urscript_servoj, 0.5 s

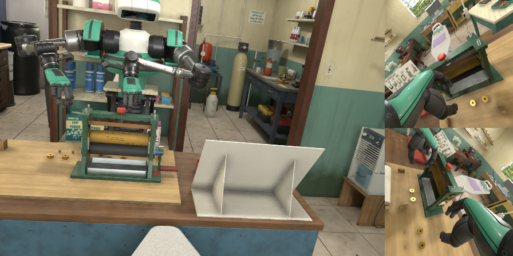R joints 60 69 -58 107 88 -59 -12, 481 -240 256, 1 -1 -100, 70 71 0, 42, tips 15 18 124, 24 75 125, 6 75 125, -10 40 66, -22 39 60. L joints 70 26 -77 112 37 -99 86, 450 6 243, 0 -1 -100, -98 -18 0, 42, tips 15 -18 124, 24 -75 125, 7 -76 125, -10 -41 66, -21 -39 60. Torso joints 427. Base. Camera 1789 88 630, -94 14 -31, 11 99 12
servoj([1.0484, 1.2032, -1.0193, 1.8666, 1.5308, -1.0364, -0.2160]) # right
rq_move(142) # right
set_thumb([0.015, 0.018, 0.124]) # right
set_index([0.024, 0.075, 0.125]) # right
set_middle([0.006, 0.075, 0.125]) # right
set_ring([-0.010, 0.040, 0.066]) # right
set_little([-0.022, 0.039, 0.060]) # right
servoj([1.2266, 0.4497, -1.3367, 1.9484, 0.6466, -1.7340, 1.5018]) # left
rq_move(143) # left
set_thumb([0.015, -0.018, 0.124]) # left
set_index([0.024, -0.075, 0.125]) # left
set_middle([0.007, -0.076, 0.125]) # left
set_ring([-0.010, -0.041, 0.066]) # left
set_little([-0.021, -0.039, 0.060]) # left
set_torso([0.427])
set_base([0.000, 0.000, 0.0000])

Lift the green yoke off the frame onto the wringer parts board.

servoj([1.2052, 0.9346, -1.0578, 1.7933, 1.2662, -1.1437, 0.3435]) # right
rq_move(105) # right
set_thumb([0.015, 0.011, 0.124]) # right
set_index([0.024, 0.082, 0.125]) # right
set_middle([0.006, 0.082, 0.125]) # right
set_little([-0.021, 0.039, 0.060]) # right
servoj([1.2653, 0.6199, -1.1565, 1.9043, 0.8135, -1.5496, 1.1998]) # left
rq_move(107) # left
set_thumb([0.015, -0.011, 0.124]) # left
set_index([0.023, -0.082, 0.125]) # left
set_middle([0.007, -0.083, 0.125]) # left
set_ring([-0.010, -0.041, 0.065]) # left
set_base([0.000, 0.000, 0.0001])
